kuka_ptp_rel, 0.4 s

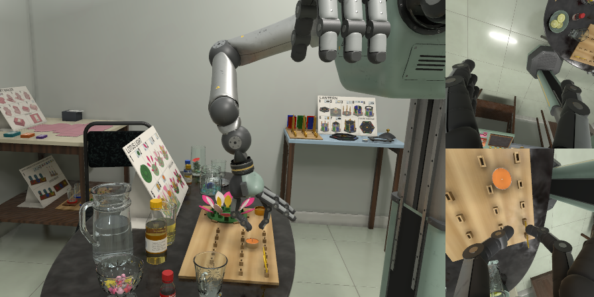R joints 72 29 -116 108 -60 -11 1, 313 -112 110, -24 7 -97, -93 26 25, 17, tips 0 -18 145, 23 102 129, 0 17 147, -23 102 129. L joints 4 134 5 124 -69 40 -138, 376 415 549, 0 0 -100, 0 -100 0, 126, tips 0 76 145, 23 -74 147, 0 -74 147, -23 -74 147. Torso joints 881. Base. Camera 537 823 530, -14 -97 -22, -99 13 3

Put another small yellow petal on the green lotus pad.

R: PTP_REL {A1 -2.83, A2 -6.75, A3 0.00, A4 -4.95, A5 -0.11, A6 -0.71, A7 -0.21}
R: GRIP(17.3)
L: PTP_REL {A1 -0.05, A2 0.01, A3 0.05, A4 0.01, A5 0.03, A6 -0.01, A7 0.06}
